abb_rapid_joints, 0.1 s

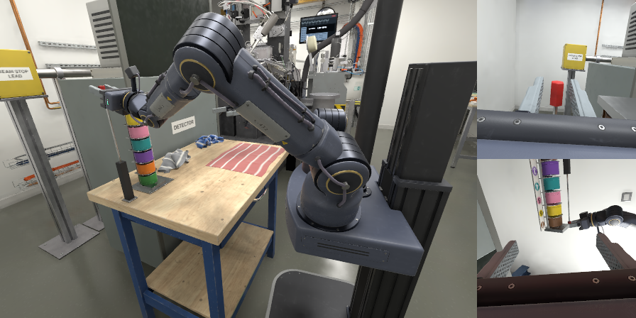R joints 79 94 113 104 -50 49 132, 518 -255 1075, 58 82 0, -82 58 0, 110. L joints 13 42 30 86 -9 -45 -33, 740 153 1210, 96 -13 26, -13 -99 0, 36. Torso joints 503. Base. Camera 121 686 1247, 30 -88 -37, -95 -31 -3
T_ROB_R: MoveAbsJ [78.7,94.0,113.3,103.5,-50.4,48.5,132.1], vmax, fine, tool0;
T_ROB_R: g_MoveTo 110.0;
T_ROB_L: MoveAbsJ [13.2,42.0,30.1,86.1,-8.9,-44.8,-32.8], vmax, fine, tool0;
T_ROB_L: g_MoveTo 36.0;
Set_torso [502.6];
Set_base [0.0,0.0,0.0];

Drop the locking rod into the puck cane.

T_ROB_L: MoveAbsJ [13.2,42.1,30.0,86.1,-8.9,-44.8,-32.9], vmax, fine, tool0;
T_ROB_L: g_MoveTo 30.0;
